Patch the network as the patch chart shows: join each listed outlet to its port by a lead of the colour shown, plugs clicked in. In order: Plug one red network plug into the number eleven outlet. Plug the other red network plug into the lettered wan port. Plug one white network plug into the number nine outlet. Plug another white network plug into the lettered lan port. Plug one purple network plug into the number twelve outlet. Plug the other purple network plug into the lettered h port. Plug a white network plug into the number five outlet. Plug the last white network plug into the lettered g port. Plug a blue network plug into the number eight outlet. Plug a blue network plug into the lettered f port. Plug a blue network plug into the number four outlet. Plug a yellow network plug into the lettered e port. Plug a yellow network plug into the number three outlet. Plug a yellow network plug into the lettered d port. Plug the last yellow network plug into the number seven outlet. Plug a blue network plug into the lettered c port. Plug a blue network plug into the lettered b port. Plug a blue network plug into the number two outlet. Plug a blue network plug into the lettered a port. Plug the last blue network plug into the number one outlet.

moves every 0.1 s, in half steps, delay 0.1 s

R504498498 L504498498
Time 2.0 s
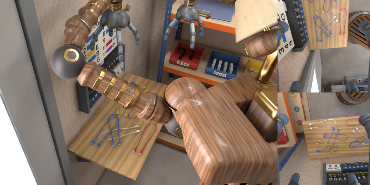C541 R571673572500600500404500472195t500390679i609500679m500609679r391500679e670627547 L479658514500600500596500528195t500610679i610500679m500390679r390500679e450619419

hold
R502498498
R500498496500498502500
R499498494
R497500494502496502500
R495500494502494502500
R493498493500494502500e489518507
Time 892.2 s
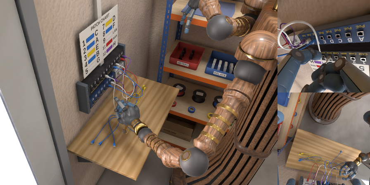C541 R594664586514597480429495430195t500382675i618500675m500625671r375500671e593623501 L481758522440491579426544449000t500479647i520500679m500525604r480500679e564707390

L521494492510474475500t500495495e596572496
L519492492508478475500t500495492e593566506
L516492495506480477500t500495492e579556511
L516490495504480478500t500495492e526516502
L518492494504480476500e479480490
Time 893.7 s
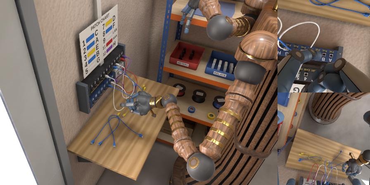C541 R594664586514597480429495430195t500382675i618500675m500625671r375500671e593623501 L492757514418548532516572433000t500479646i520500679m500524605r480500679e573716390

L512506503495484466500
L510504503495486466500t500495494e458494530
L510504501495486466500t500495495e458492530
L510506501495486466500t500495495e461496532
L510508501495488466500t500495496e463496531
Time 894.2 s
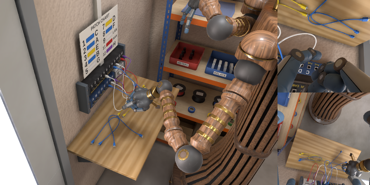C541 R594664586514597480429495430195t500382675i618500675m500625671r375500671e593623501 L496760514434573518547559435000t500479647i520500679m500525604r480500679e562715398

L508506501495490466500t500495495
L508506501493490464500t500495492
L508508501493492464500t500495492
L508508501495492464500t500495492
L510508499495492464500
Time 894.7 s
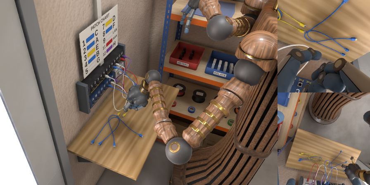C541 R594664586514597480429495430195t500382675i618500675m500625671r375500671e593623500 L498763513461592509569536437000t500479646i520500679m500524605r480500679e553715407

L510510499493494466500t500495494
L512512499493494468500
L520520498495494470500t500495495e486500519
L532532495498496476500t500495495
L543544492499498484500t500495496
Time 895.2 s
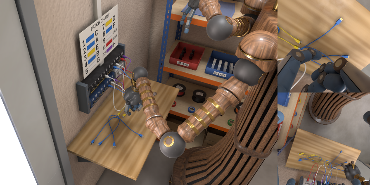C541 R594664586514597480429495430195t500382675i618500675m500625671r375500671e593623500 L503768512491599503580510441000t500479647i520500679m500524604r480500679e547714414

L557556489497500492500t500495495
L565568484t500495492
L565574482500500500500t500495492e552534475
L559572481t500495492e550528475
L549564482e542522480
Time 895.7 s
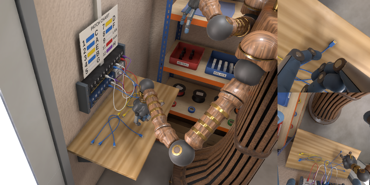C541 R594664586514597480429495430195t500382675i618500675m500625671r375500671e593623500 L517785509496600502581505441000t500479646i520500679m500524605r480500679e558723411

L535552485
L523538488t500495494
L513520493t500495495
L508506499t500495495
Lt500495496
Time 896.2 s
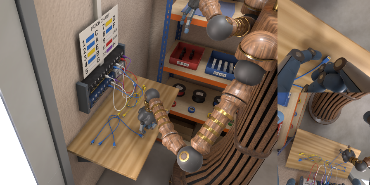C541 R594664586514597480429495430195t500382675i618500675m500625671r375500671e593623501 L526798505496600502581505441000t500479647i520500679m500525604r480500679e566727406

L502498502t500495495
Lt500495492
Lt500495492
Lt500495492
L502498500
Lt500495494
L502498500
Lt500495495
Lt500495495
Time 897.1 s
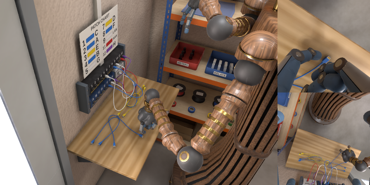C541 R594664586514597480429495430195t500382675i618500675m500625671r375500671e593623501 L526798505496600502581505441000t500479647i520500679m500524604r480500679e567727406

L500498502t500495496
L496502500500498498500t500495495
L490506499498498498500t500495492
L484510497498498498500t500495492
L478514496498496496500t500495492
L476520498498496496500
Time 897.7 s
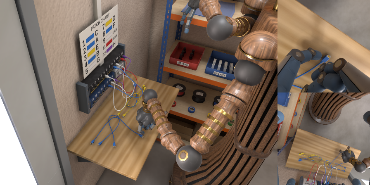C541 R594664586514597480429495430195t500382675i618500675m500625671r375500671e593623501 L523799504498600501582503442000t500479646i520500679m500524605r480500679e565727408

L476524498498496496500
L482522498t500495494
L490518499498500498500t500495495
L498512498t500495495
L502508500t500495496
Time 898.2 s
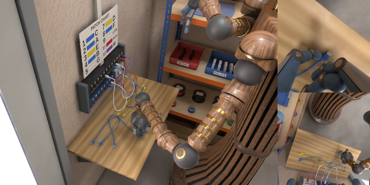C541 R594664586514597480429495430195t500382675i618500675m500625671r375500671e593623501 L517805503501600500583499444000t500479647i520500679m500524604r480500679e563728411

Lt500495495
Lt500495492
Lt500495492
Lt500495492
hold
Lt500495494
L502500502
L502502502t500495495
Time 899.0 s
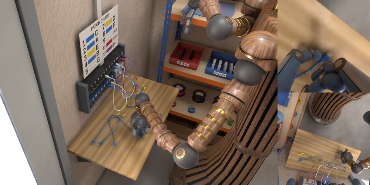C541 R594664586514597480429495430195t500382675i618500675m500625671r375500671e593623501 L517807503502600499583498444000t500479646i520500679m500524604r480500679e563729411

L504502502t500495495
L504502502t500495496
Lt500495495
Lt500495492
Lt500495492
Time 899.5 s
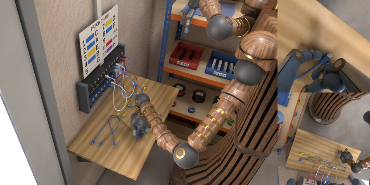C541 R594664586514597480429495430195t500382675i618500675m500625671r375500671e593623501 L517808503502600499583498444000t500479648i520500679m500524605r480500679e564729412

Lt500495492
Li499500500
Lr508500499
Lt500495494i492500499
Lt500495495r508500499
Lt500495495r507500499
Lt500495496r508499499
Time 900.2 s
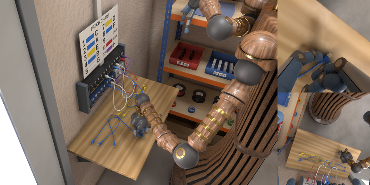C541 R594664586514597480429495430195t500382675i618500675m500625671r375500671e593623501 L517808503502600499583498444000t500479647i516500679m500525604r486500679e564729412

Lt500495495
Lt500495492
Lt500495492r509498497
Lt500495492r510498496
Lr511498495
Lr512498493
hold
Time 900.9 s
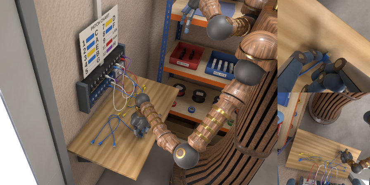C541 R594664586514597480429495430195t500382675i618500675m500625671r375500671e593623500 L517807503501600499583498444000t500479646i517500681m500524605r489500681e563729411

hold
Lt500495496r501501498
Lr500502498
hold
Lt500495492r505502497
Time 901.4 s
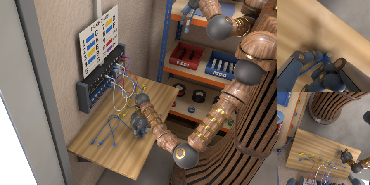C541 R594664586514597480429495430195t500382675i618500675m500625671r375500671e593623501 L517808503501600499583498444000t500479648i517500680m500524605r487500680e563729412

L502498500r509501496
Lt500495492r512500495
hold
hold
Lt500495495r503498499
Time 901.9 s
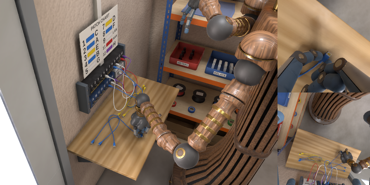C541 R594664586514597480429495430195t500382675i618500675m500625671r375500671e593623500 L517808503502600499583498444000t500479646i517500680m500524604r489501680e564729411

Lr504497498
Lt500495496i492500499r505497497
Lt500495496r508497496
Lt500495495r510498494
Lt500495492r513500493
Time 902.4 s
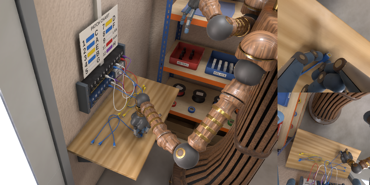C541 R594664586514597480429495430195t500382675i618500675m500625671r375500671e593623501 L517807503502600499583498444000t500479648i516500682m500524605r487499680e563729411

Lr515501492
Lt500495492r516503491
hold
hold
hold
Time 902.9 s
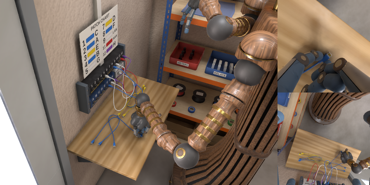C541 R594664586514597480429495430195t500382675i618500675m500625671r375500671e593623501 L517807503502600499583498444000t500479646i516500682m500524604r488500680e563729411

hold
L504500500
L506498499
L510496497
L510496495
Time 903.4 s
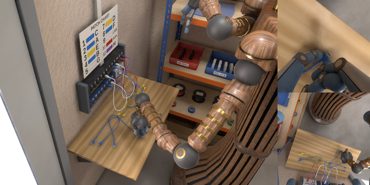C541 R594664586514597480429495430195t500382675i618500675m500625671r375500671e593623501 L517807503501600499583498444000t500479646i518500683m500524605r491500679e564729411

L508496497t500495492r498499501
Lt500495493r494498503
Lr491497504
Li492500497
Lt500495495r502499499
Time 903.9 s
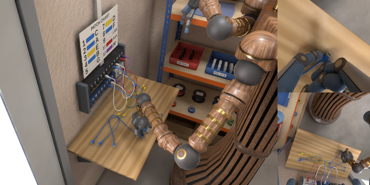C541 R594664586514597480429495430195t500382675i618500675m500625671r375500671e593623501 L519806502501600499583498444000t500479645i516500683m500524605r487500680e564729410

Lt500495495i495500499r509501496
hold
L506498499
L512498495t500495495
L517498490500498500500t500495492i493500497r506500497
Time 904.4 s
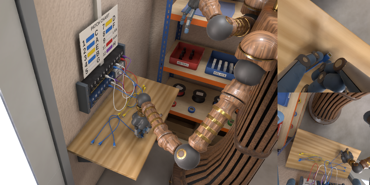C541 R594664586514597480429495430195t500382675i618500675m500625671r375500671e593623501 L519806502502600499583498444000t500479647i515499683m500524605r486499681e564729410

L523498488500496500500i492500497
L529498485500496500500
L534498481500496500500r505500498e522498478
L534498479500494500500t500495495i492501497e522496476
L534500479
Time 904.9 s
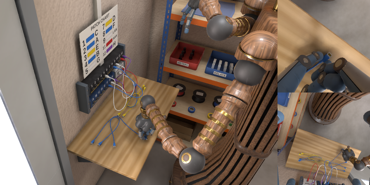C541 R594664586514597480429495430195t500382675i618500675m500625671r375500671e593623501 L524806499501600499584498446000t500479645i515499684m500524604r486499681e570729405

L534498481500496500500
L534498481498494500500
L533500483
L529500485500498500500
L527500486500498500500
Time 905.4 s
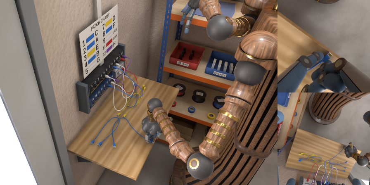C541 R594664586514597480429495430195t500382675i618500675m500625671r375500671e593623501 L534806493501600499587499451000t500479646i514500684m500524605r485499681e577729399

L525498486500498498500
L519500490
L515500493
L512498495
L508498497
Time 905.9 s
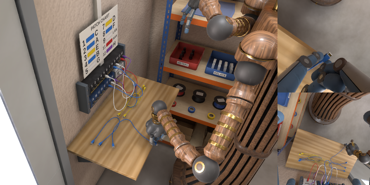C541 R594664586514597480429495430195t500382675i618500675m500625671r375500671e593623501 L540806489501600500588499452000t500479646i514500684m500524605r485499681e582728395

hold
hold
hold
hold
hold
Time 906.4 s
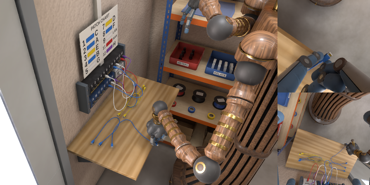C541 R594664586514597480429495430195t500382675i618500675m500625671r375500671e593623501 L540806489502600499588498452000t500479646i514500684m500524605r485499681e582728395

hold
hold
hold
L502500500
hold
L502502502
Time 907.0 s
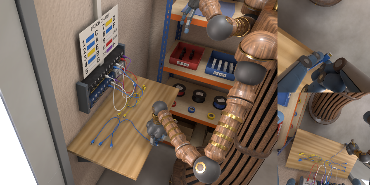C541 R594664586514597480429495430195t500382675i618500675m500625671r375500671e593623501 L540807488502600499588498452000t500479646i514500684m500524604r485499681e582728395

L504500502
hold
hold
hold
Lt500495492i508500501r492501501
Lt500495493r492502501
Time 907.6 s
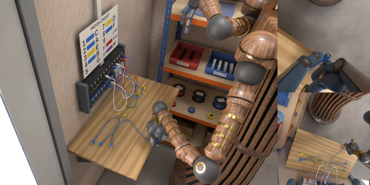C541 R594664586514597480429495430195t500382675i618500675m500625671r375500671e593623501 L541807488502600499588498452000t500479646i514500684m500524605r485499681e582728395

hold
Li508500501r492501500
Lt500495495i508500501r498499499
Li508500501r501499498
Lt500495495i503500499r504499497
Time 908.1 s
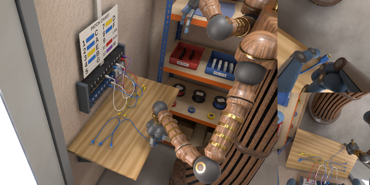C541 R594664586514597480429495430195t500382675i618500675m500625671r375500671e593623501 L541807488502600499588498452000t500479646i526500685m500525604r476501681e582728395

Lt500495496i499500498
Lt500495496i497500498
Lt500495496i496500497r501500500
Li496500497
Li496500497
Lt500495492i497500497
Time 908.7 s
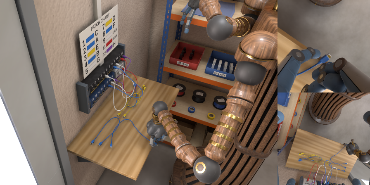C541 R594664586514597480429495430195t500382675i618500675m500625671r375500671e593623501 L541807488502600499588498452000t500479650i523500681m500524605r480500679e582728395

L500500500500504500500
L500502498500508500500i499500499
L500504498500510502500t500495494
L500506496500512502500t500495495
L500504496498512500500t500495495
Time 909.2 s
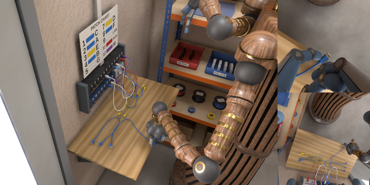C541 R594664586514597480429495430195t500382675i618500675m500625671r375500671e593623501 L540808488501600499585499447000t500479648i520500679m500525604r480500679e581727394

L502502500500508500500
L502500502500504500500t500495492
hold
Lt500495492
Lt500495493
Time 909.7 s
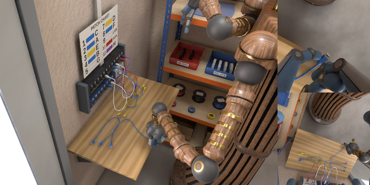C541 R594664586514597480429495430195t500382675i618500675m500625671r375500671e593623501 L540809487501600499581498442000t500479646i520500679m500524605r480500679e580725394

Li492500499r508500499
Lt500495494
Lt500495495i492500499r508500499
Li492500499r508500499
Lt500495496
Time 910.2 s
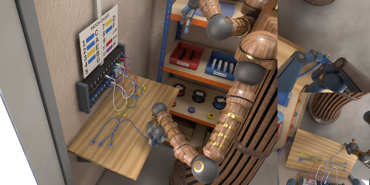C541 R594664586514597480429495430195t500382675i618500675m500625671r375500671e593623501 L540809487501600499581498442000t500479647i515500679m500524604r485500680e580725394

Lt500495495i492500499r508499499
Lt500495492r509499497
Lt500495492i490499497r512498495
Lt500495492i485498493r515497492
Li484498491r513497492
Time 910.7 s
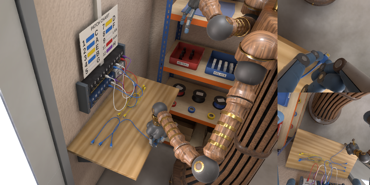C541 R594664586514597480429495430195t500382675i618500675m500625671r375500671e593623501 L540808487501600499581498442000t500479646i515501683m500524605r487501682e580725394

hold
hold
L500500500t500495495r505500496
Lt500495496
L502500500500494502500t500495496r508499495
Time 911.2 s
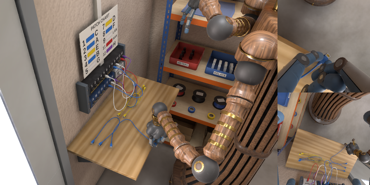C541 R594664586514597480429495430195t500382675i618500675m500625671r375500671e593623501 L540808487501600499581498442000t500479647i515500682m500525604r487500681e580725394

L506498497500486502500r514499493
L510498495500478500500t500495492r516498491
L512500497500472500500
L512500499500476500500
L508498497500484500500
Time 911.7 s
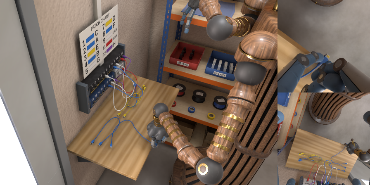C541 R594664586514597480429495430195t500382675i618500675m500625671r375500671e593623501 L541809486501600500591499458000t500479646i513498681m500524605r485499681e585728394

L504498500500492500500
hold
hold
Lt500495495i504500500r496500500
Lt500495496i506500500r494500500
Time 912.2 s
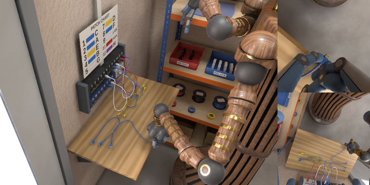C541 R594664586514597480429495430195t500382675i618500675m500625671r375500671e593623501 L542809486501600500593499463000t500479647i513498681m500525604r485499681e587730394

Lt500495495i507500501r492500501
Lt500495492i505500501
Li501501500r499501500
Lt500495492i500501498r502501498
hold
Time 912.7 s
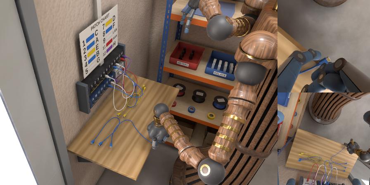C541 R594664586514597480429495430195t500382675i618500675m500625671r375500671e593623501 L542809486501600500593499462000t500479646i519499681m500524605r478499681e587730394

Lt500495494
Li501501499
Lt500495495
Lt500495496
hold
L502498502498500500500t500495496
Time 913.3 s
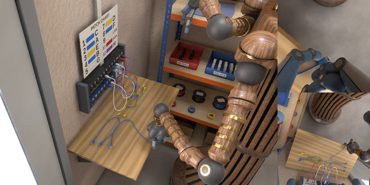C541 R594664586514597480429495430195t500382675i618500675m500625671r375500671e593623501 L542809486501600500593499462000t500479648i519500679m500525604r480500679e587730394

L502500502494500497500
L500500502489502491500t500495492
L496498504485504487500t500495492
L495500507478504484500t500495492
L495500508476504482500t500495493e422492549
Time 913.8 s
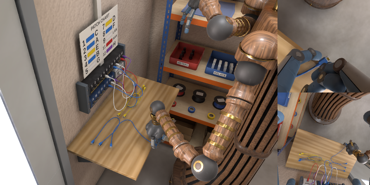C541 R594664586514597480429495430195t500382675i618500675m500625671r375500671e593623501 L541809486509599490591488461000t500479647i520500679m500524605r480500679e581731398

L497502508476506480500e408474546
L494502505478506482500t500495494e408466548
L494502505478504482500t500495495e414464552
L497502506476504482500t500495495e419466557
L497504506478504482500t500495496e427468561
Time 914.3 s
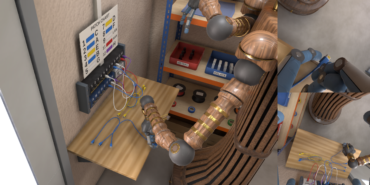C541 R594664586514597480429495430195t500382675i618500675m500625671r375500671e593623500 L540809487524592470586465462000t500479647i520500679m500524604r480500679e558724412

L496504504483504485500t500495495e444474551
L498500502487502489500t500495492e461482538
L500500502t500495492
L502498502t500495492
hold
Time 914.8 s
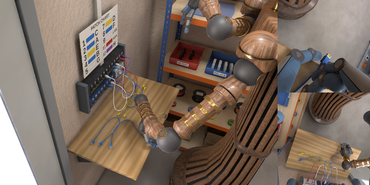C541 R594664586514597480429495430195t500382675i618500675m500625671r375500671e594623500 L539810487534583456580450466000t500479646i520500679m500524605r480500679e545719424

hold
Lt500495494i492500499r508500499
Lt500495495
Lt500495495i492500499r508500499
Lt500495496i492500499r508500499
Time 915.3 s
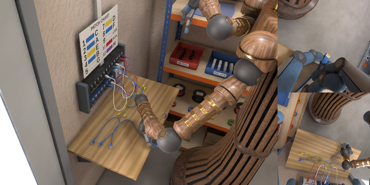C541 R594664586514597480429495430195t500382675i618500675m500625671r375500671e593623500 L539810487534584457580450466000t500479647i515500679m500525604r485500679e545719424

Lt500495495
Lt500495492i492500499r508501499
Lt500495492i492500498r509501497
Lt500495492i489500496r513501495
Li485500492r515500492
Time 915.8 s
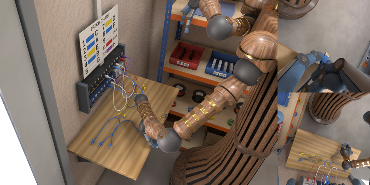C541 R594664586514597480429495430195t500382675i618500675m500625671r375500671e593623500 L539810487534584457580450466000t500479646i515500682m500524605r486501682e545719424

hold
hold
L502492500504502498500t500495495e492486497
L502484498508504495500e485472491
L502474498511508491500t500495496e480460484
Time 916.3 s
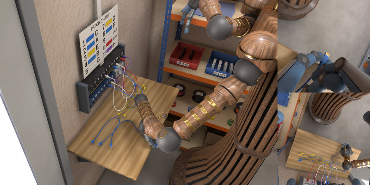C541 R594664586514597480429495430195t500382675i618500675m500625671r375500671e593623500 L539809487534584458579450464000t500479647i514500682m500525604r486501682e544718423

L502466498517510488500e476450478
L500458500519514488500t500495492e474444478
L498452504517520488500t500495492e481456486
L497452508511524491500e482466498
L495454510507528493500
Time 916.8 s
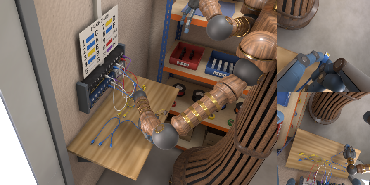C541 R594664586514597480429495430195t500382675i618500675m500625671r375500671e593623500 L539799487537586465567449446000t500479646i514500682m500524605r486501682e539705418

L493456511504532498500
L493458513502536500500e460448528
L493458513500536500500e451428534
L493456513500536500500e461440532
L493456513502536500500e474458524
